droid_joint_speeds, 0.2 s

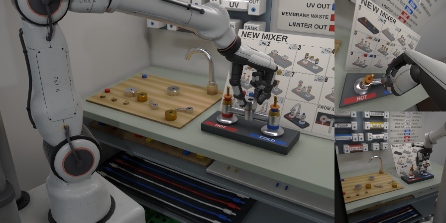R joints 15 -8 118 -15 34 1, 584 -126 126, 6 -1 -100, 94 -34 6, 30, tips 21 40 176, 34 93 178, 9 92 177, -14 60 79, -31 60 72. Torso joints 387. Base. Camera -274 -738 587, 59 68 -43, 74 -67 -4

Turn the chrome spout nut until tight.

[-0.30, 0.02, -0.01, -1.34, 0.31, 1.81, 0.89, 0.000, 0.000, 0.000, 0.000, 0.000, 0.000, 0.000, 0.000, 0.000, 0.000, 0.000, 0.000, 0.000, 0.000, 0.000, 0.000, 0.000, 0.000, 0.00]
